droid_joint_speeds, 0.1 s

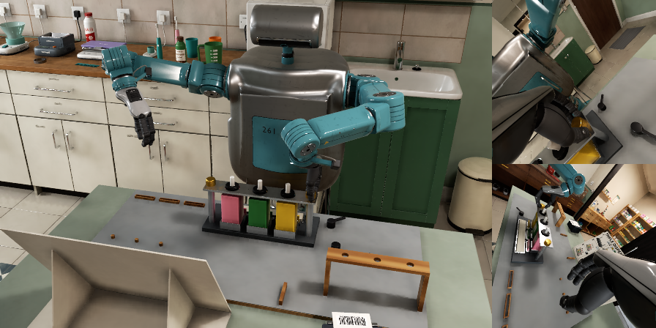R joints 145 77 -113 108 115 -71 -13, 462 -328 253, -1 1 -100, 72 70 0, 32, tips 15 23 124, 24 70 125, 6 70 125. L joints 112 16 -100 64 130 -115 -132, 486 135 161, 0 -1 -100, 100 -7 0, 21, tips 21 -28 125, 23 -65 125, 5 -63 125. Torso joints 243. Base. Camera 1622 247 834, -86 -21 -46, -24 97 0

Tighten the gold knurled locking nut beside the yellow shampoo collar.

[0.00, 0.00, 0.00, 0.00, 0.00, 0.00, 0.00, 0.66, 0.000, 0.000, 0.000, 0.000, 0.000, 0.000, 0.000, 0.000, 0.000, 0.02, 0.19, -0.03, 0.09, 0.24, 0.32, 0.62, 0.71, -0.007, 0.032, 0.001, 0.000, -0.023, 0.000, 0.000, -0.045, 0.002, 0.000, 0.000, 0.000, 0.00]
